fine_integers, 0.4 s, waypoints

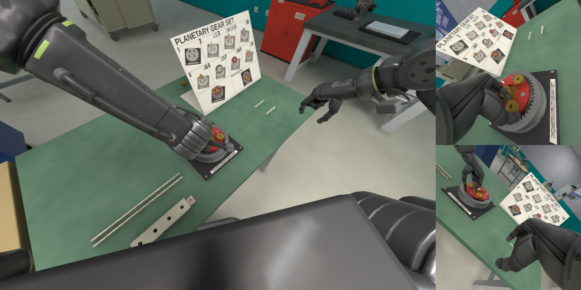R 351 -341 182, 1 0 -100, 82 58 1, 25, tips 12 13 105, 12 66 106, 5 36 62, -9 33 55, -18 33 50. L 383 -40 83, 0 -1 -100, -96 27 0, 18, tips 12 -16 105, 13 -56 105, 5 -37 62, -9 -34 55, -18 -33 50. Base. Head -13 57. Camera 120 -17 482, 53 -12 -84, -22 -98 0
35127,-34079,18186,14439,27827,56,2503,1247,1337,10460,1241,6582,10571,505,3619,6206,-866,3349,5526,-1813,3287,5016,38262,-4045,8320,18943,-24952,143,1754,1236,-1609,10452,1293,-5584,10506,544,-3662,6191,-854,-3394,5490,-1770,-3260,4959,0,0,0,-2182,9933

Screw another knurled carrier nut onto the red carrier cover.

35200,-34102,18145,14439,27830,60,2513,1259,1341,10460,1237,6592,10572,476,3681,6171,-872,3349,5525,-1790,3288,5028,38039,-3734,8201,22197,-22231,-148,1434,1246,-1884,10448,1293,-5348,10522,539,-3693,6269,-874,-3399,5546,-1743,-3266,4998,1,0,0,-2155,9924
